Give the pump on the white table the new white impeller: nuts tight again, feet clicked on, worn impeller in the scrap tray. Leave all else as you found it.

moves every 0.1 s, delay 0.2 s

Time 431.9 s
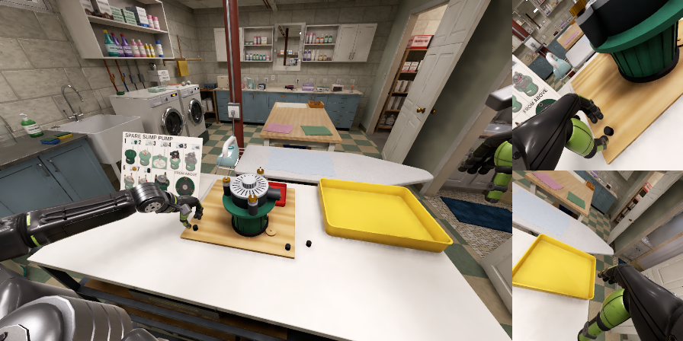C533 R618553326500600500550500587096t515488623i521606624m504606625r487607622l472604602e621528233 L442625361500600500463500407031t515476624i524430625m506430625r490460566l479461559e379562285

L500514498
L500509498i500506500m500505500
Lt500497500i500506500m500505500
L500500499t500497500i500506500m500505500
Lt500497500i500506500m500505500
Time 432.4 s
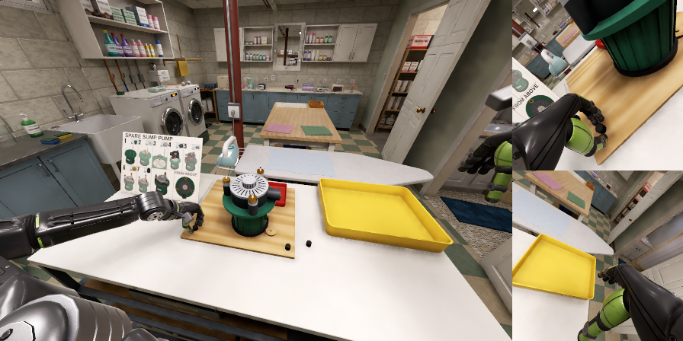C533 R618553326500600500550500587096t515488623i521606624m504606625r487607622l472604602e621529233 L442632361501600500463500407021t515472624i524436626m506435625r490460566l479461559e380562287

Lt500497500i500506500m500505500
Lt500496500i500506500m500505500
Lt500501500i500503500m500501500
Lt501493498i499504498m500503498
L501498498t502486496i498506497m499505497r500500497l500500498
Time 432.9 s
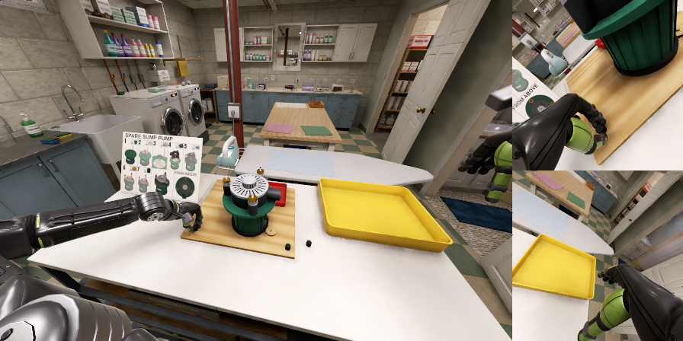C533 R618553326500600500550500587096t515488623i521606624m504606625r487607622l472604602e621528233 L442632361501600500463500407012t515470625i524444626m506442626r490460566l479461559e380562287

L501493499t502483495i498506497m499506497
L500487499t501487496i499505498m500504498r500500497l501500497
L500485499i499507498m500506498r500500497
L500486499l501499498
L500491499t501489497r500500497l500500498
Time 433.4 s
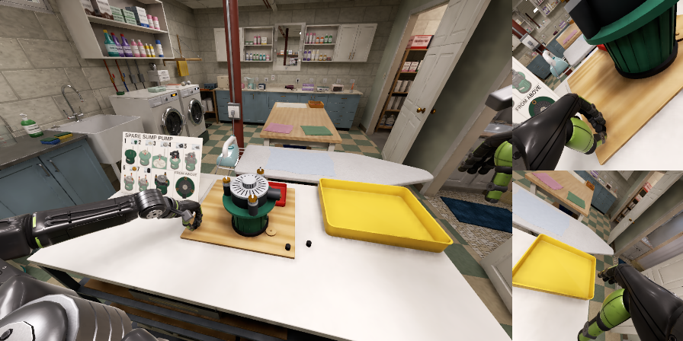C533 R618553326500600500550500587096t515488623i521606624m504606625r487607622l472604602e621528233 L442629361501600500463500407009t515467624i524444625m506442625r490460563l479461557e379562286

hold
Lm500506497r500499497l500500498
hold
L500498499
L501493499t501488496r500499498l500499498
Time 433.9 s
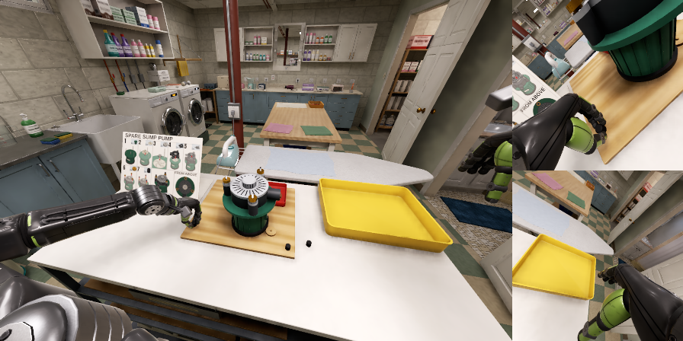C533 R618553326500600500550500587096t515488623i521606624m504606625r487607622l472604602e621529233 L442626361501600500463500407009t515468624i524445626m506442625r490459559l479461553e379562285

L501486499501501500500
L503474499501502500500e499504496
L505463500500503500500r500499499l500499499e500505499
L508455502500503500500
L511451504500504501500
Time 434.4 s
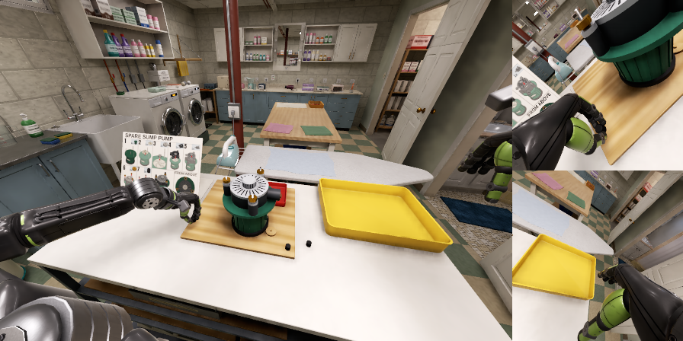C533 R618553326500600500550500587096t515488623i521606624m504606625r487607622l472604602e621529233 L443618361501600501461501408009t515468624i524445626m506442625r490458556l478459551e379563284

L516449506500504501500t501487496
L519450507500504500500t501486496i498507497m499507497
L523453508500504500500t501485496
L527455509500504501500
L532459511500504500500t501488497i498506498m500506498
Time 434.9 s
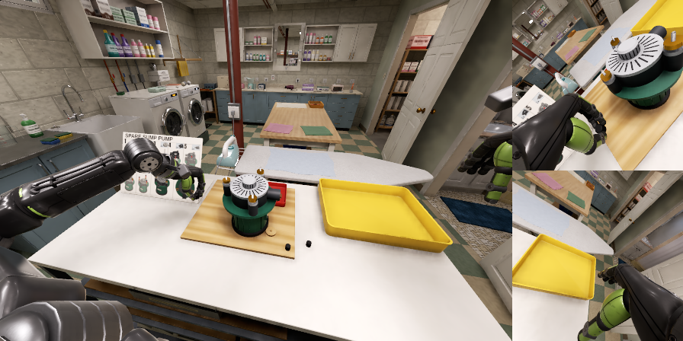C533 R618553326500600500550500587096t515488623i521606624m504606625r487607622l472604602e621529233 L451592364501600501455501411009t515468624i524445625m506443625r490457556l478459551e381560292

L536464513500503500500
L540470515500503500500m500506497
L543476516500504500500
L546484517501504500500e534477530
L547491517501503500500
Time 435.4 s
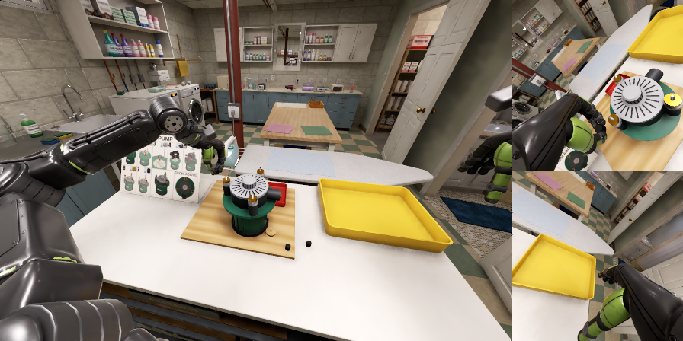C533 R618553326500600500550500587096t515488623i521606624m504606625r487607622l472604602e621529233 L470572372500600500448500414009t515468624i523444626m506442625r490457556l478459551e393549310

L547497517501503500500t501487496i499507497
L547503517501504500500t501485495i499508497m500507497
L543507516501504500500t502483494m500508496
L536509513501503500500i498508497
L524507508
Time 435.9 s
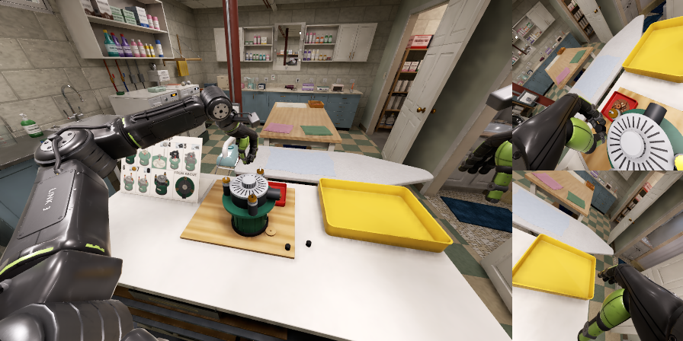C533 R618553326500600500550500587096t515488623i521606624m504606625r487607622l472604602e621528233 L496570381500600500442500419008t515467624i524445625m506442625r490457556l478459551e413539326

L513504504501501500500e513497505
L505501501
L501499500t501486496m500508497
L500499499t500489497i498506498m500506498
hold
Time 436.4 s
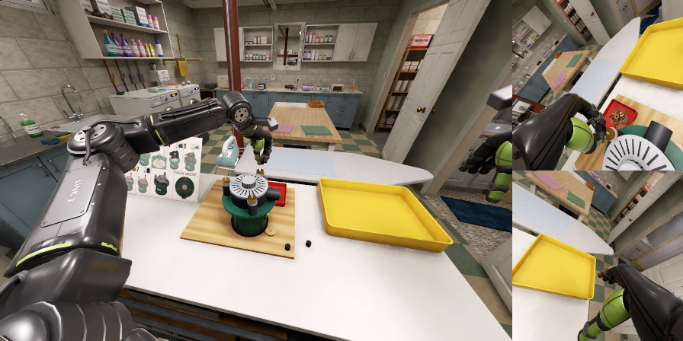C533 R618553325500600500550500587096t515488623i521606624m504606625r487607622l472604602e621528233 L506574385499600500440500420008t515467624i524445625m506442625r490457556l478459551e424538331

Lm499506497
Lt501488496
hold
hold
hold
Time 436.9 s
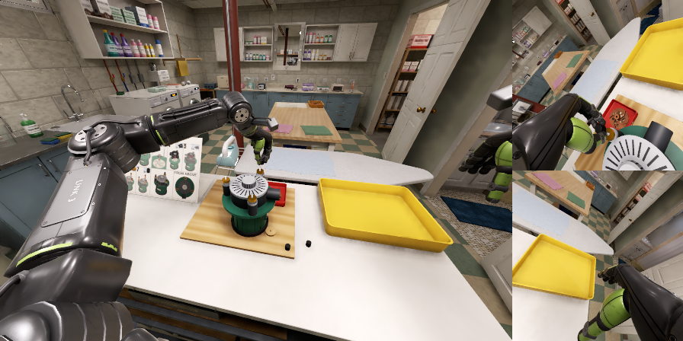C533 R618553325500600500550500587096t515488623i521606624m504606625r487607622l472604602e621528233 L506574385500600500440500420009t514468624i524445626m506442625r490457556l478459551e424538331

hold
L499499499
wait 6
L498503499501500501500
L497506499502500503500
L498507499502500503500
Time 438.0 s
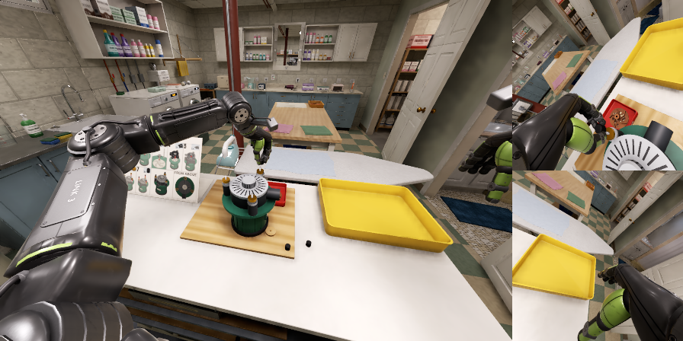C533 R618553325500600500550500587096t515488623i521606624m504606625r487607622l472604602e621528233 L506574385499600501440500420009t514468624i524445626m506442625r490457556l478459551e424538331

L500506498
L500506498
L499505499
hold
hold
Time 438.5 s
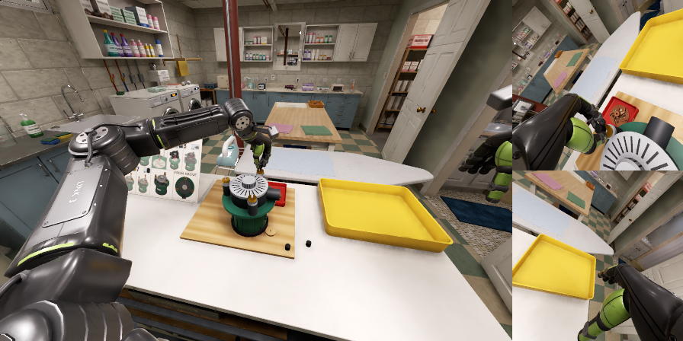C533 R618553325500600500550500587096t515488623i521606624m504606625r487607622l472604602e621528233 L505578385496600503440500420009t514468624i524445626m506442625r490457556l478459551e423539331

hold
L500501499t501490497i499506498
L500503499t501493498i499504498m500504498
Lt500497499i500501499m500501499
Lt500501500i500499500m500499500
Lt500503500i500497500m500497500
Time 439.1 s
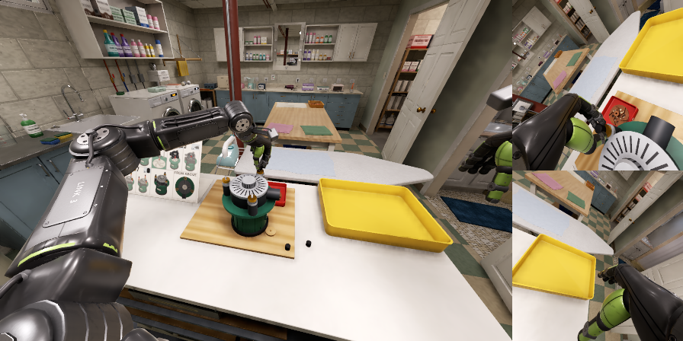C533 R618553325500600500550500587096t515488623i521606624m504606625r487607622l472604602e621528233 L505579385496600503440500420009t514468624i524445625m506442625r490457556l478459551e423540331

Lt500505500i500495500m500495500
Lt500506500i500489500m500493500r500500503l501501504
Lt501502500i500492500m500495500r500501504l500501503
Lt501499500i500496500r500502507l501502505
Lm501500500r500501504l500501503
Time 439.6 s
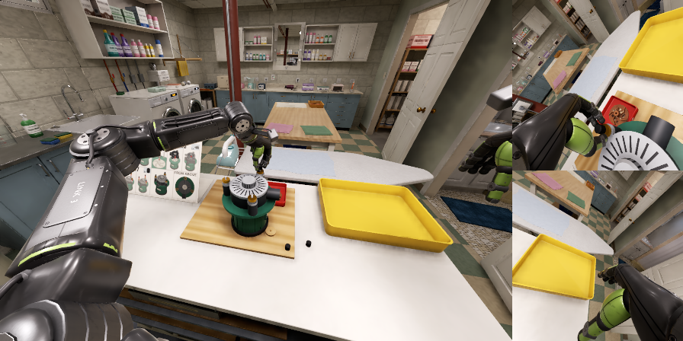C533 R618553325500600500550500587096t515488623i521606624m504606625r487607622l472604602e621528233 L505580385496600502440500420021t514473624i524438625m506436625r490457557l478459552e423540331

Lr500500503
Lr500500502l500500502
hold
L499498499r500500502
L498494499499500498500r500500502l501500502
L498490499498500496500
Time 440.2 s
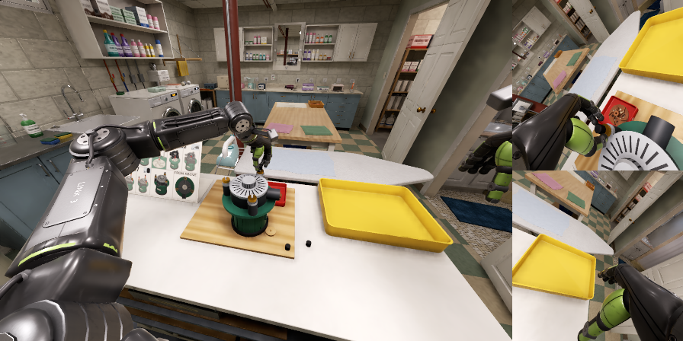C533 R618553325500600500550500587096t515488623i521606624m504606625r487607622l472604602e621528233 L505580385496600502440500420023t515472624i524434625m507434625r490459564l478461557e423540331

L498488499498500497500r500501501
L499489498t500496500i500505500m500505500
L500492499
L501496500i500505500m500505500
Lt500497500i500505500m500505500
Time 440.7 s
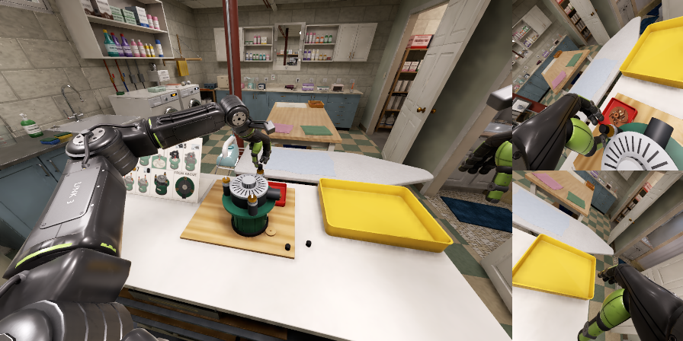C533 R618553325500600500550500587096t515488623i521606624m504606625r487607622l472604602e621528233 L505575385500600500440500420021t515471624i524435625m507435625r490460566l479461559e422539330

Lt500497500i500505500m500505500
Lt500497500i500505500m500505500
Lt500497500i500505500m500505500
Lt500497500i500505500m500505500
L500500498t500496500i500505500m500504500
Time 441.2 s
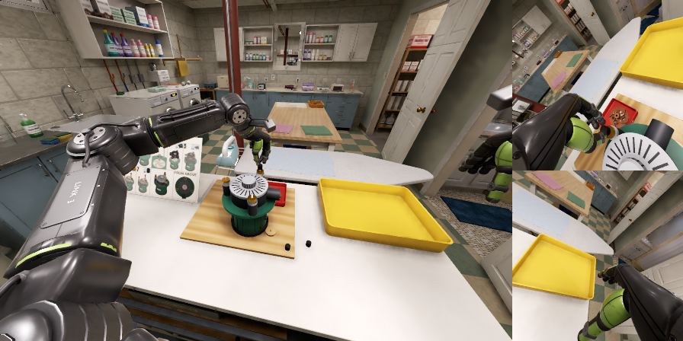C533 R618553325500600500550500587096t515488623i521606624m504606625r487607622l472604602e621528233 L505575386500600500440500420007t515466624i524444626m507444625r490460566l479461559e423539330

L500509498
L499517499t500496500
L499515498t500496500
Lt500499500i499502500
Lt500496499i499504499m500500501r500500499l500500499
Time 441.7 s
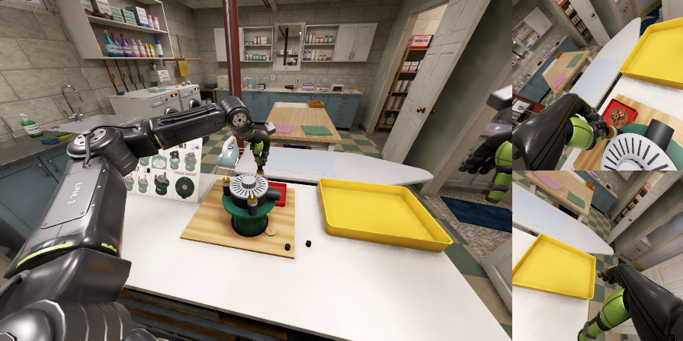C533 R618553325500600500550500587096t515488623i521606624m504606625r487607622l472604602e621528233 L505576386501600501440501420000t515462624i524450626m506452623r490460566l479461559e422540331

L499512500t501495498i499505498r500500497l500500498
L498507500l500500497
L498502499m500500501r500500497
L498498499r500500497l500500498
L498495499i499501499e500495499
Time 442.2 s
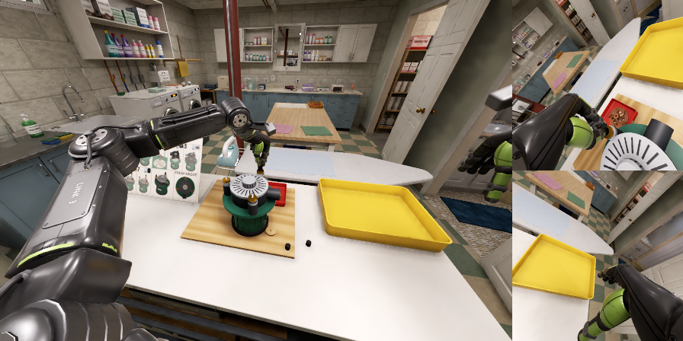C533 R618553326500600500550500587096t515488623i521606624m504606625r487607622l472604602e621529234 L505576386501600501440501420000t515461624i524452625m506452623r490460564l479461557e423540332

L498495499t500499499i500497500m500496501r499500500
Lt500507500i501489501m500488501r500500502l500500502
L499497497t500512501i501483501m500483501r500499504l500500504
Lt500512501
Li499491500r500500502
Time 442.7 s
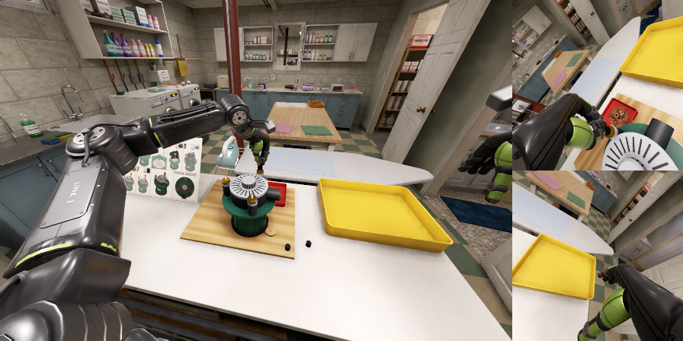C533 R618553325500600500550500587096t515488623i521606624m504606625r487607622l472604602e621528233 L505575385500600500440500420000t515460623i524450625m506449624r490460562l479461556e422539330

Lr500500501
Lm500499500
L500499499
hold
hold
hold
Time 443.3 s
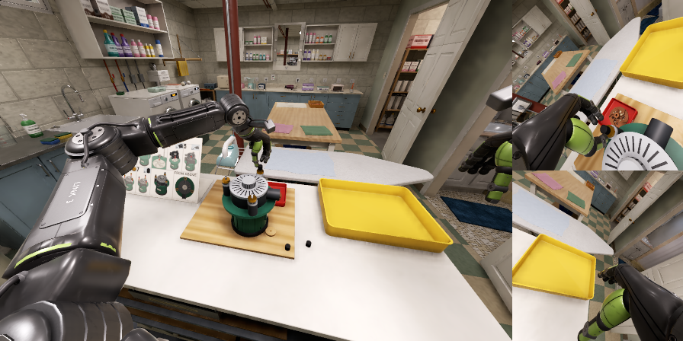C533 R618553325500600500550500587096t515488623i521606624m504606625r487607622l472604602e621528233 L505575385500600500440500420025t515473624i524433625m506433625r490459566l478461559e422539330

L500500499
L500504499
L499508498t500495500i500505500m500505500
L499510498
L499510499t500495500i500505500m500505500
L500506499t500496500i500506500m500505500
Lt500496500i500505500m500505500
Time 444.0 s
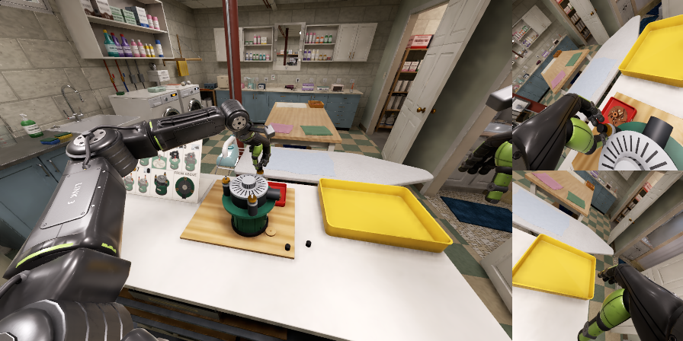C533 R618553325500600500550500587096t515488623i521606624m504606625r487607622l472604602e621528233 L505579385500600500440500420017t515469624i524437626m506437625r490459566l478461559e422540330

Lt500501500i500506500m500505500
Lt500497499i500502499m500502499
Lt501489497i499504498m500504497r500500498l501500498
Lt501483495i498506497m500506496r500500497
L499496498t501485495l501500497
L500494499t501485495i499507498m499507497r500500497
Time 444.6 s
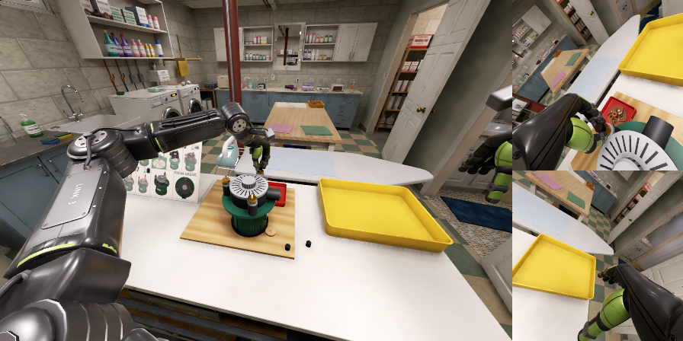C533 R618553325500600500550500587096t515488623i521606624m504606625r487607622l472604602e621528233 L505580385500600500440500420011t515467624i524442625m506441625r490459565l479461559e422541330

L500494499i499508497m499509496r500500497l501500498
L500494499t501484494i498509497l500500498
Lr500500497l500500498
Ll500500498
Lt501488496i499506498m500506497
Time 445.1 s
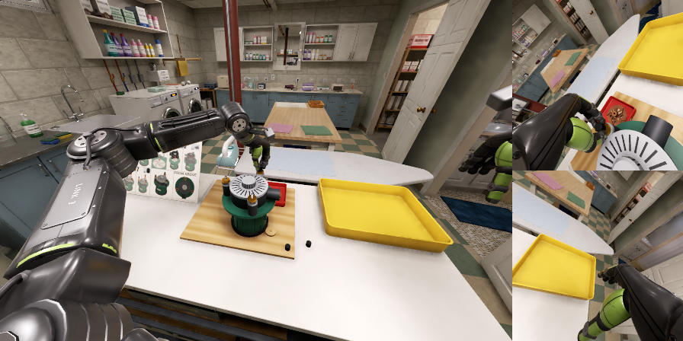C533 R618553325500600500550500587096t515488623i521606624m504606625r487607622l472604602e621528232 L504580385500600500440499420009t515466624i524442625m506441625r490460561l479461555e422541330

L500496499t500496499i500502499m500502499r500500501l500500501
L500497499t500501500i500499500m500499500
L500498499t500503500i500497500m500497500
Lt500504500i500495500m500495500
Lt500509500i500489500m500490500r500500502l500500502
